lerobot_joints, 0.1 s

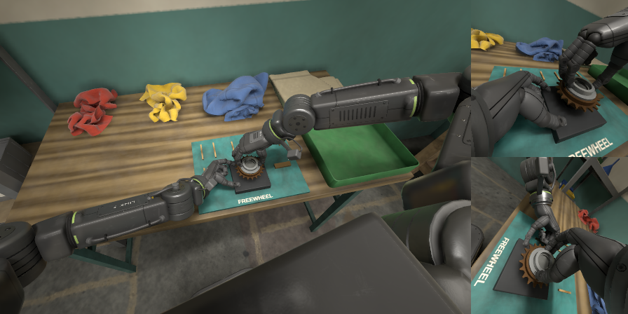R joints 101 71 -124 126 88 -32 -14, 402 -192 89, 0 0 -100, 44 90 0, 43, tips 13 10 105, 20 64 105, 5 67 106, -8 34 55, -18 33 50. L joints 58 23 -100 105 -4 -32 136, 411 -148 39, -16 -81 -57, -98 19 0, 40, tips 15 -3 104, 14 -74 105, 5 -37 61, -8 -34 54, -18 -33 49. Torso joints 709. Base. Head -23 54. Camera 119 -29 569, 54 -23 -81, -39 -92 0
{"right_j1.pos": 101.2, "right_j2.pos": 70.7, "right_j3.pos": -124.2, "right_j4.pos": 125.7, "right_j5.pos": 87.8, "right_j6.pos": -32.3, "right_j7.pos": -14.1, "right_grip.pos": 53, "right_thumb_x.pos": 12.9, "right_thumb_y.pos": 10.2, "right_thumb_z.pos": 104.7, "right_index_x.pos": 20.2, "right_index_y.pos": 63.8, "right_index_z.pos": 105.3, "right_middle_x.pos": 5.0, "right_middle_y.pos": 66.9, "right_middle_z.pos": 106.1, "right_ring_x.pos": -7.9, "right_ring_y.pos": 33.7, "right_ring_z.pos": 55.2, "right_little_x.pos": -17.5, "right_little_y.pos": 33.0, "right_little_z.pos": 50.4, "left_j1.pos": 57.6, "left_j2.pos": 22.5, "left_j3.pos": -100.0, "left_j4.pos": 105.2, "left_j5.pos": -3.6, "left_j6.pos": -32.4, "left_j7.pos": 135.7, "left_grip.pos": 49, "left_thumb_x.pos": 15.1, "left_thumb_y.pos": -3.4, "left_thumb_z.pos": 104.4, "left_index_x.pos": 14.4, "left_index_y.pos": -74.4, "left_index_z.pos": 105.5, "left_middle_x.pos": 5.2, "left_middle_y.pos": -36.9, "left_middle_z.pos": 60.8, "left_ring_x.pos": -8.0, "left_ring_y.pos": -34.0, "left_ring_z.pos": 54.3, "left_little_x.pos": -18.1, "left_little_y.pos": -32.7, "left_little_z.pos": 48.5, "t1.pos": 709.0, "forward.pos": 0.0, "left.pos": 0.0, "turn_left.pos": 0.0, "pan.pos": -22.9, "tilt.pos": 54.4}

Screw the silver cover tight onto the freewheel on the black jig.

{"right_j1.pos": 101.2, "right_j2.pos": 70.7, "right_j3.pos": -124.2, "right_j4.pos": 125.6, "right_j5.pos": 88.0, "right_j6.pos": -32.3, "right_j7.pos": -14.3, "right_grip.pos": 33, "right_thumb_x.pos": 13.4, "right_thumb_y.pos": 24.7, "right_thumb_z.pos": 102.3, "right_index_x.pos": 19.3, "right_index_y.pos": 56.5, "right_index_z.pos": 104.0, "right_middle_x.pos": 5.0, "right_middle_y.pos": 58.5, "right_middle_z.pos": 103.4, "right_ring_x.pos": -7.9, "right_ring_y.pos": 33.7, "right_ring_z.pos": 54.2, "right_little_x.pos": -17.6, "right_little_y.pos": 33.0, "right_little_z.pos": 48.9, "left_j1.pos": 57.6, "left_j2.pos": 22.4, "left_j3.pos": -100.3, "left_j4.pos": 104.8, "left_j5.pos": -3.3, "left_j6.pos": -32.2, "left_j7.pos": 135.6, "left_grip.pos": 49, "left_thumb_x.pos": 12.2, "left_thumb_y.pos": -3.9, "left_thumb_z.pos": 104.4, "left_index_x.pos": 12.6, "left_index_y.pos": -74.9, "left_index_z.pos": 105.3, "left_middle_x.pos": 5.3, "left_middle_y.pos": -36.9, "left_middle_z.pos": 60.9, "left_ring_x.pos": -8.0, "left_ring_y.pos": -34.0, "left_ring_z.pos": 54.5, "left_little_x.pos": -17.9, "left_little_y.pos": -32.7, "left_little_z.pos": 48.6, "t1.pos": 708.7, "forward.pos": 0.0, "left.pos": 0.0, "turn_left.pos": 0.0, "pan.pos": -22.9, "tilt.pos": 54.4}
